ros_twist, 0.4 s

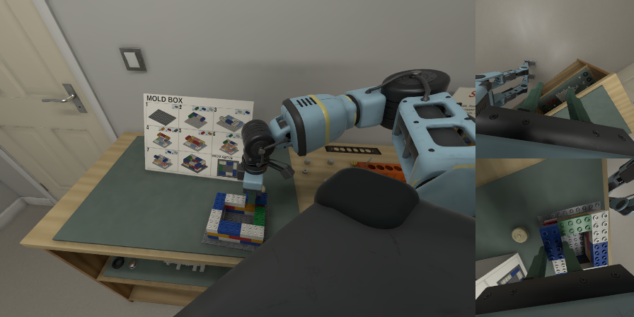R 380 -297 105, 0 0 -100, -69 72 0, 30. L 359 327 322, 0 0 -100, 100 -5 0, 46. Base. Head -37 42. Camera 126 -50 571, 59 -45 -67, -60 -80 0

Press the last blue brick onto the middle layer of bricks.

right_twist: {linear: {x: 0.000, y: 0.000, z: -0.009}, angular: {x: -0.01, y: 0.00, z: 0.00}}
right_gripper: {position: 0.000}
left_twist: {linear: {x: 0.000, y: 0.000, z: 0.000}, angular: {x: 0.00, y: 0.00, z: 0.00}}
left_gripper: {position: 0.046}
cmd_vel: {linear: {x: 0.000, y: 0.000}, angular: {z: 0.000}}
head: {pan: 0.00, tilt: 0.00}
